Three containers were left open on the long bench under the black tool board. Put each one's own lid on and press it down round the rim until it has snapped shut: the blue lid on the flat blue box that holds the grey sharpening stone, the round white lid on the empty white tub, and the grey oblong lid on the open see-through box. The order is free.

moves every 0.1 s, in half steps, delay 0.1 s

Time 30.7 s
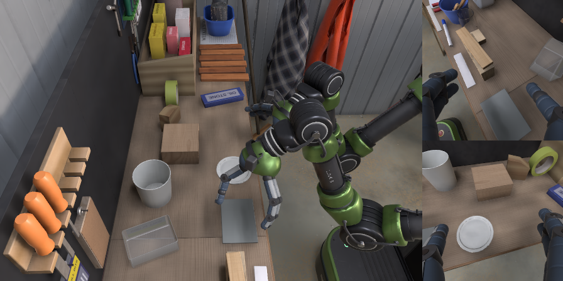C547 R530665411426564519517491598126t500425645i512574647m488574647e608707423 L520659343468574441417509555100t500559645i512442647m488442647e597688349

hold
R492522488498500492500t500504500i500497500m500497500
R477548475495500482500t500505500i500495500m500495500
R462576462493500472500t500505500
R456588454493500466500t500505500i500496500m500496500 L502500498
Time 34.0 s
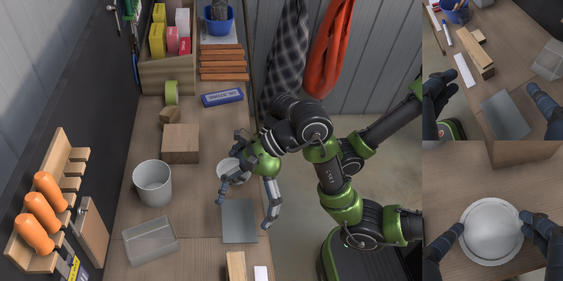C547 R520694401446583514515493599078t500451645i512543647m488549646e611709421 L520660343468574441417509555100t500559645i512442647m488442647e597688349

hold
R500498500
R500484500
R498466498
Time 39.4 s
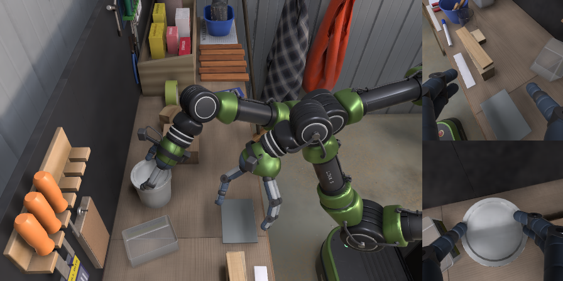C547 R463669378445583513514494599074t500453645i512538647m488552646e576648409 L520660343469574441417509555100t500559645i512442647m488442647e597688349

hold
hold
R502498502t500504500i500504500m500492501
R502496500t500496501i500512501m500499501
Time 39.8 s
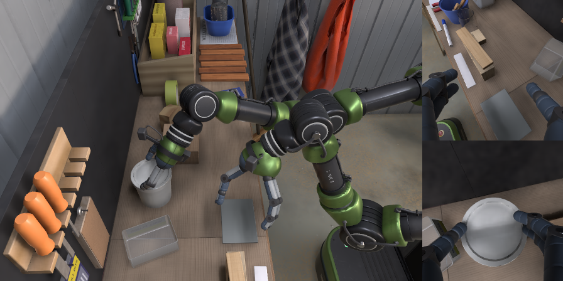C547 R463669379446583513515494599074t500453645i512538647m488551646e576648409 L520660343468574441417509555100t500559645i512442647m488442647e597688349

Rt500490500i500517500m500504500
R504494500t500489500m500505500
R504492500t500490499m500507500
R504482500t500495500m500504500
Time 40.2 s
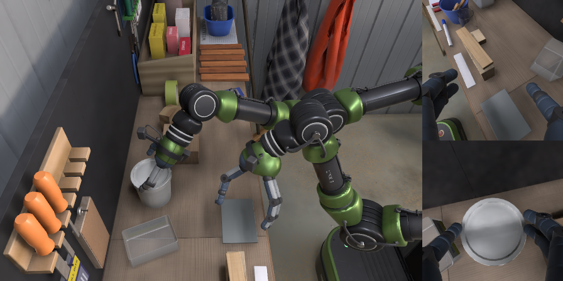C547 R463669379446583513515494599092t500444646i512554647m488554647e576648409 L520660343468574441417509555100t500559645i512442647m488442647e597688349

R504474500t500499500m500501500
R504476500t500501500
hold
hold
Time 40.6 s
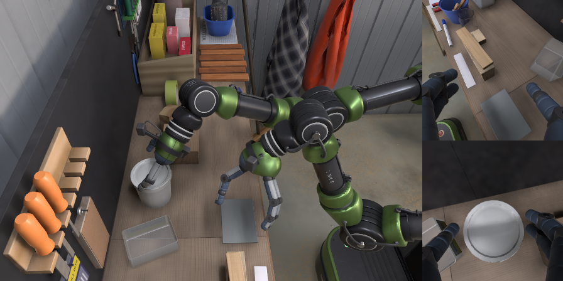C547 R463665379446583513515494599096t500442645i512555647m488556647e576646409 L520660343468574441417509555100t500559645i512442647m488442647e597688349

hold
R500498502502500502500t500505500i500496500m500496500
R496500502502500506500t500512500i500488500m500488500
R492500504504498510500t500513500m500488500
R492502504504498510500t500512500i500488500m500488500
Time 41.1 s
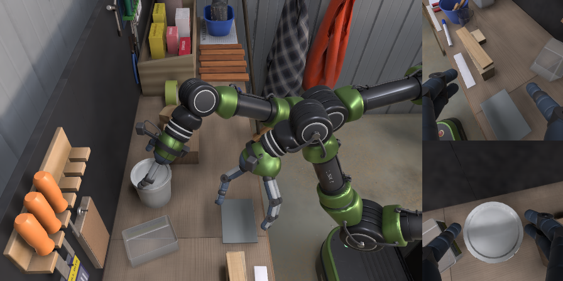C547 R462665379444582514515493599083t500449645i512549647m488550647e576646409 L520660343468574441417509555100t500559645i512442647m488442647e597688349

R490500504506498512500t500511500i500489500m500488500
R490500502506498512500i500494500m500494500
R490500502506498512500t500503500i500498500m500498500
R490502504504498512500t500506500i500496500m500496500
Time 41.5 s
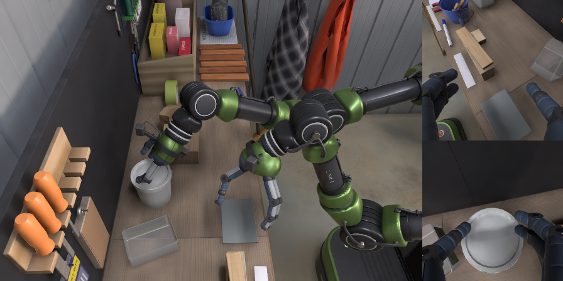C547 R460665379439577516514491599060t500461645i512538647m488539647e577648408 L520660343468574441417509555100t500559645i512442647m488442647e597688349

R490502504504498512500t500515497i500488498m500488498
R490504504504498510500t500503500i500497500m500497500
R494510502504498508500t500497500i500501500
R498516500
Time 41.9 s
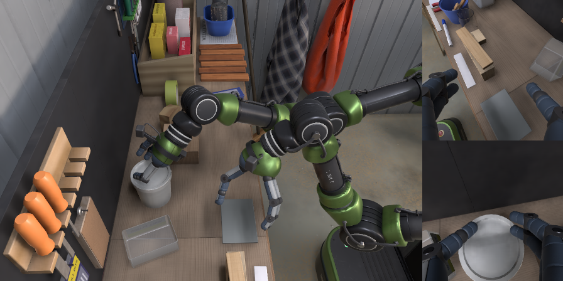C547 R458666380434573517513489598043t500471644i512531646m488532646e577650408 L520660343468574441417509555100t500559645i512442647m488442647e597688349

R502522500
R504520500
R504520502m500501500
R504522502
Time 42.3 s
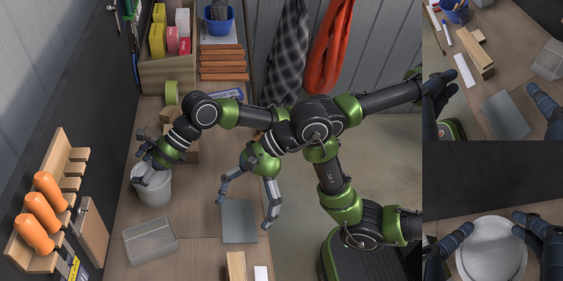C547 R457668380432571517513489598054t500464645i512536646m488535647e578653408 L520659343468574441417509555100t500559645i512442647m488442647e597688349

R504514502t500498501
R504504502
R502494502
R506484500t500497501
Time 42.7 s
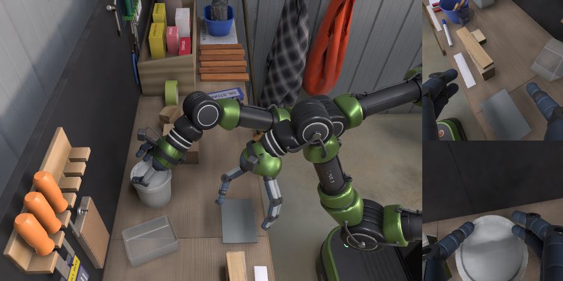C547 R457668380432571517513489599054t500464645i512536646m488536646e578653408 L520660343468574441417509555100t500559645i512442647m488442647e597688349

R522482497500500492500
R540484490497500486500t500499500
R556490488497500480500t500501500
R559494486495500478500
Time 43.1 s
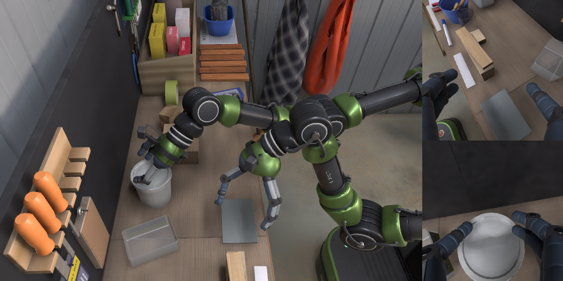C547 R460666380435574517513489599057t500462646i512536646m488536647e577653408 L520660343469574441417509555100t500559645i512442647m488442647e597688349

R554504488495500480500
R542514490495500484500
R526522495
R514522497500500496500
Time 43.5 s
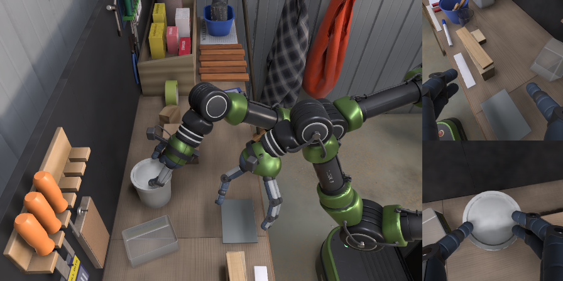C547 R470667377445582514511490599056t500463646i512536646m488536647e579657407 L520660343468574441417509555100t500559645i512442647m488442647e597688349

R506522500
R504524502
R502516502
R500506502
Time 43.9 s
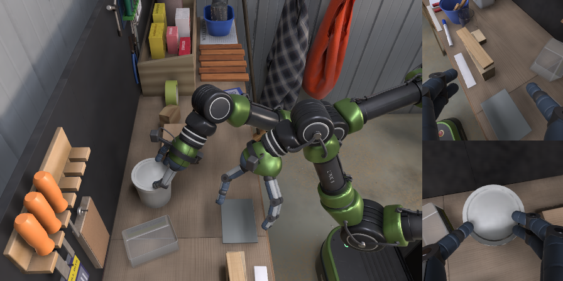C547 R471668377444582514511491599056t500463646i512536646m488537646e579658407 L521659343468574441417508555100t500559645i512442647m488442647e597688349

R500496502
R502486502
R502484502t500500499
Rt500500499
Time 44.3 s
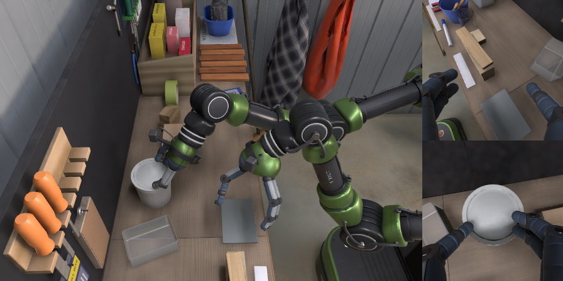C547 R470668377446583514511491599056t500463646i512536646m488536646e579656407 L520660343469574441417509555100t500559645i512442647m488442647e597688349

L504496500500500500500
hold
hold
R511480522500500502500t500496500i500505500m500504500
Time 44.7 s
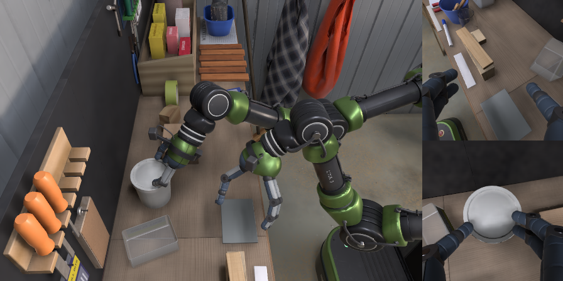C547 R470666377446583514511490599056t500463645i512536646m488536646e578655407 L520659343469574441417509555100t500559645i512442647m488442647e597688349

R522462543500500504500t500487500i500513500m500513500
R533444569500500506500t500479501i500521500m500521500
R539440582500502506500t500477501i500523500m500523500 L504500502
R544448598500502506500 L502510508500494500500
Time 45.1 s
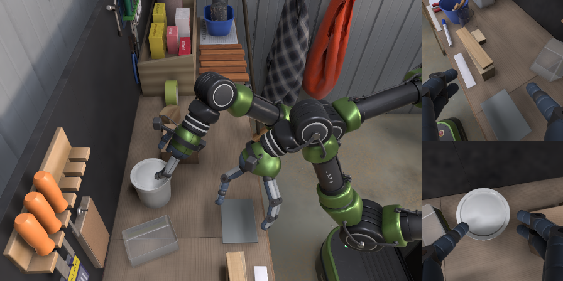C547 R474660385443581514511490599085t500448646i512550647m488550647e579660412 L520660343469574441417509555100t500559645i512442647m488442647e597688349

R546462606500502506500 L503524516500488500500
R551478614500502508500 L501540524500482500500
R551490618500502508500 L501550532500478500500
R553496620502502510500m500501500 L501556534500474500500
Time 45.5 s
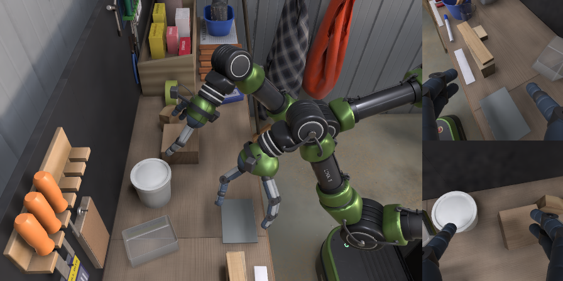C547 R481654401440579515513491599108t500437646i512562647m488562647e579666419 L520663345472574439414509550100t500559645i512442647m488442647e599689351

R553498620502502508500 L501560536500472500500
R555498620500502508500 L501562536500470500500
R553498620500502508500 L501562536500472500500
R553498620500502510500 L499560536500472502500
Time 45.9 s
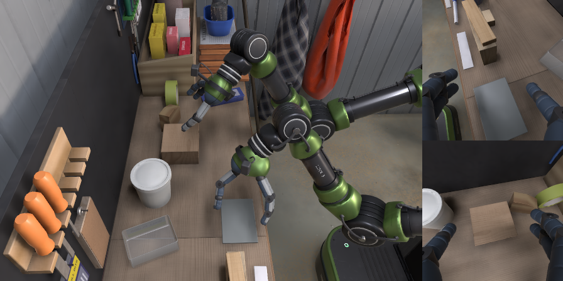C547 R491653424436575516514491599109t500437646i512562647m488563647e584678434 L520675352485575435406509533100t500559645i512442647m488442647e602691355

R551498616502502508500 L501556532500474502500
R546498600500502508500 L501546528500478500500
R537498579500502506500 L501534520500484500500
R524498547 L500520510
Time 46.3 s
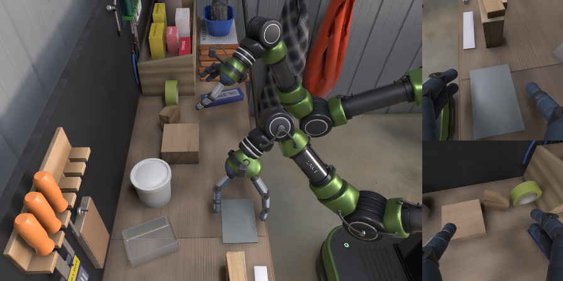C547 R499653444432571517516492598109t500436646i512562647m488563647e588684445 L521685358494574433402509518100t500559645i512442647m488442647e603690358

hold
hold
hold
hold
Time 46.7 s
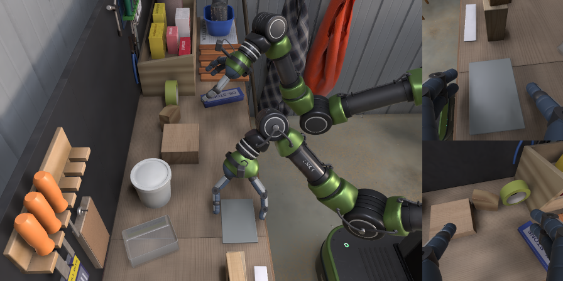C547 R501653448431570517516492598109t500436646i512562647m488563647e589684447 L520687359496574433402509516100t500559645i512442647m488442647e604690358

L504498500
hold
hold
L502498498
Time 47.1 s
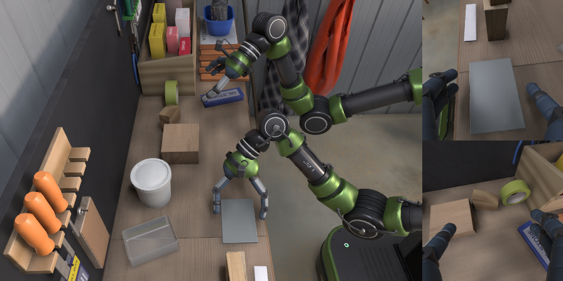C547 R501653448431570517516492598109t500436646i512562647m488563647e589684447 L521687359496574433402509516100t500559645i512442647m488442647e604690358

R502496496
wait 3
L502514498
L500530496
L500538496
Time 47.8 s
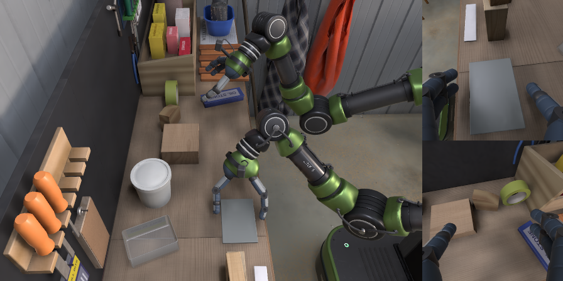C547 R501653448431570517516492598109t500436646i512562647m488563647e589684447 L521688359496574433402509516100t500559645i512442647m488442647e604691358

L500532496
L502526498
L504520498
L502512500
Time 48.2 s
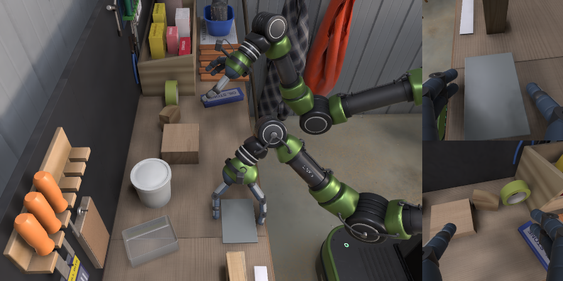C547 R501653448431570517516492598109t500436646i512562647m488563647e589684447 L520693359496574433402509516100t500559645i512442647m488442647e606694357

hold
hold
hold
L502500498t500491500i500508500m500508500
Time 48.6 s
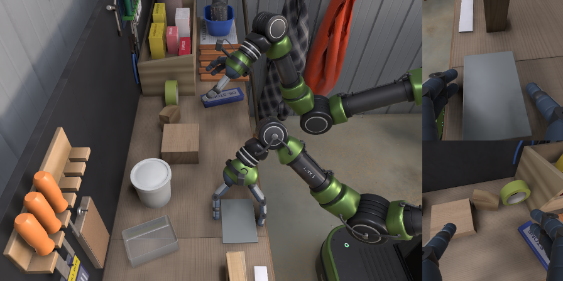C547 R501653448431570517516492598109t500436646i512562647m488563647e589684447 L520694359495574433402507516100t500559645i512442647m488442647e606694357

L502494498t500488500i500512500m500512500
L502492498t500488500i500512500m500512500
Lt500487500i500512500m500512500
R504496498 L504494498t500501500i500512500m500499500
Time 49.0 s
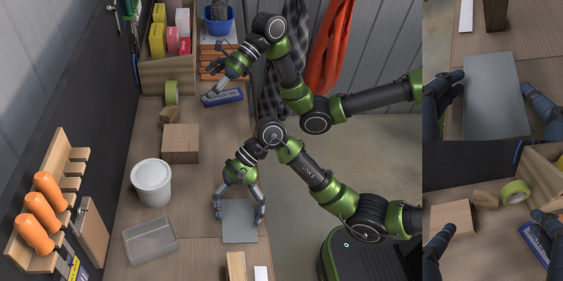C547 R501653448431571517516492598109t500436646i512562647m488563647e589684447 L520693359496574433402509516077t500548645i512454647m488453647e605693357

Lt500497500i500501500m500502500
Lt500493500i500504500m500505500
Lt500489500i500503500m500509500
Lt500489499i500505499
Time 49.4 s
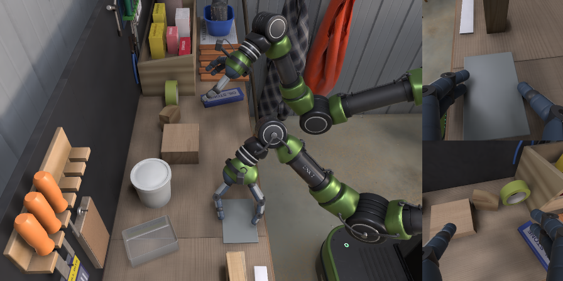C547 R501653448431570517516492598109t500436646i512562647m488563647e589684447 L520693359496574433402509516066t500542645i512460647m488456647e605693357

Lt500492499i500505499m500508499
Lt500492499i500504499
Lt500492499i500503500m500510499
hold
L502496498
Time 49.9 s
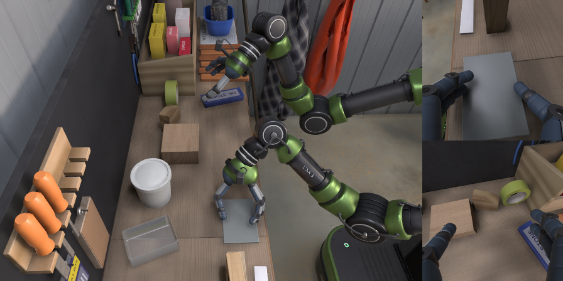C547 R501653448431570517516492598109t500436646i512562647m488563647e589684447 L520693359496574433402509516063t500540645i512465646m488454647e605693357

L502482498
L502460498
L502428498500504500500
L502402500500508500500
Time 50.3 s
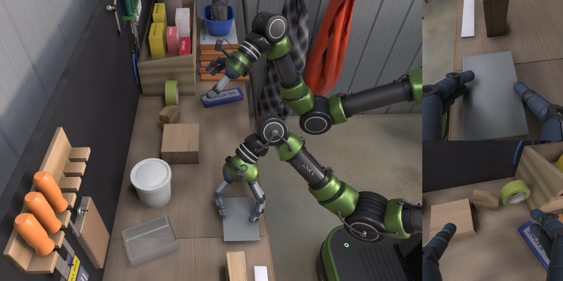C547 R501653448431570517516492598109t500436646i512562647m488563647e589684447 L520687359496574433402509517062t500540645i512466646m488454647e604691358

L502382500500512500500
L502378498500516500500
L496384494500522500500
L490400490500530500500
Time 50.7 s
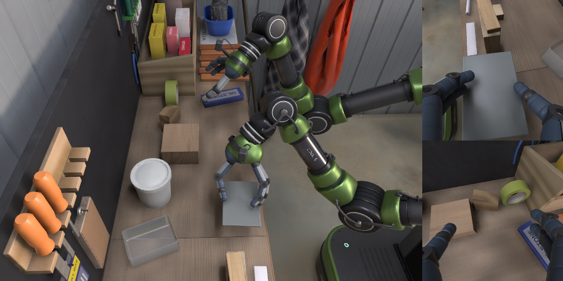C547 R501653448431570517516492598109t500436646i512562647m488563647e589684447 L520669359491574434403509524062t500540645i512466646m488454647e600685360

L482430489500536500500
L475462487500540500500
L471486485500542502500
L469496485502542502500
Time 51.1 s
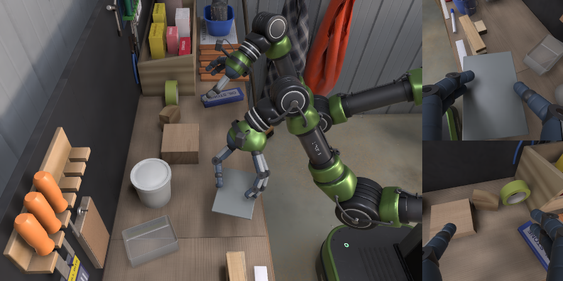C547 R501653448431570517516492598109t500436646i512562647m488563647e589684447 L516658357477574437411510544062t500540645i512466646m488454647e596679359

L469500485502542500500
L471500485500542500500
L471500485500542500500
L469500485500542500500
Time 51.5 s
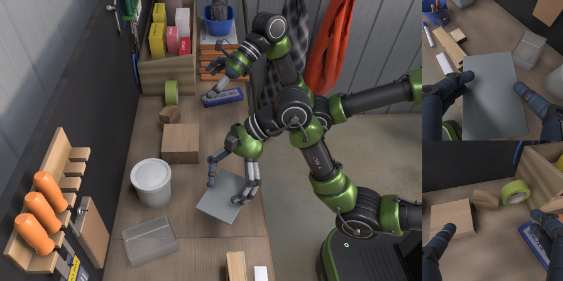C547 R501653448431570517516492598109t500436646i512562647m488563647e589684447 L510658355461574445425509566062t500540645i512466646m488454647e595682354

L469500483502542500500
L469500483502542500500
L471500483500542500500
L469500483500542500500
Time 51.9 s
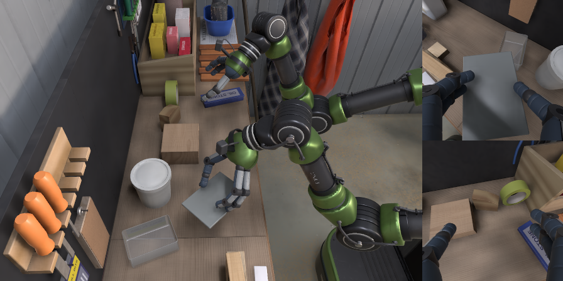C547 R501653448431570517516492598109t500436646i512562647m488563647e589684447 L504658353449575457444509583062t500540645i512466646m488454647e593683347

L469500483500544500500
L469500483502542500500
L473500485502538500500
L477500487502532500500
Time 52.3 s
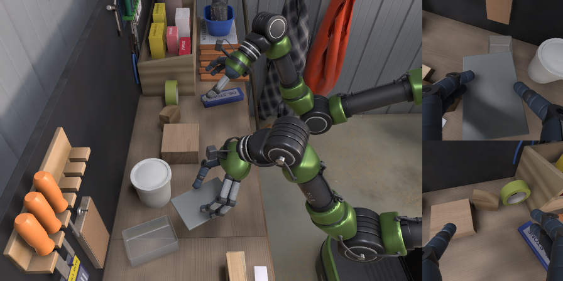C547 R501653448431570517516492598109t500436646i512562647m488563647e589684447 L498659351440575472467509594062t500540645i512466646m488454647e591683340

L486498493500520502500
L494498496500510502500
hold
hold
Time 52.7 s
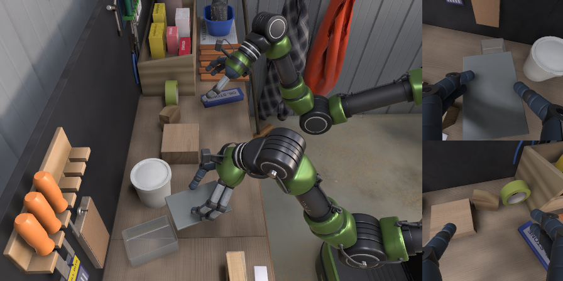C547 R501653448431570517516492598109t500436646i512562647m488563647e589684447 L495659351436574479479509597062t500540645i512466646m488454647e589682335

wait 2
L504498498
hold
L506496498
hold
L504498498
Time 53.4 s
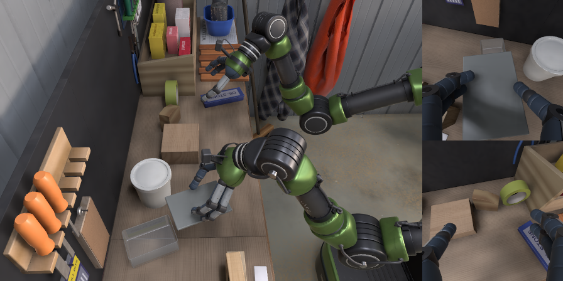C547 R501653448431570517516492598109t500436646i512562647m488563647e589684447 L495659350436574479478509597062t500540645i512466646m488454647e589682335

hold
hold
L476504491
L449510482500500498500
L423514475
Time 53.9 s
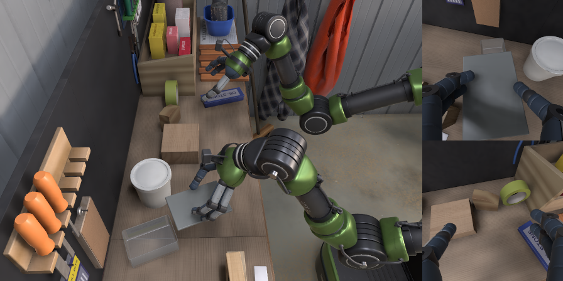C547 R501653448431570517516492598109t500436646i512562647m488563647e589684447 L493659350436574479478509597062t500540645i512466646m488454647e588680334

L411518472502502498500
L407518472
L409520472
L417528475
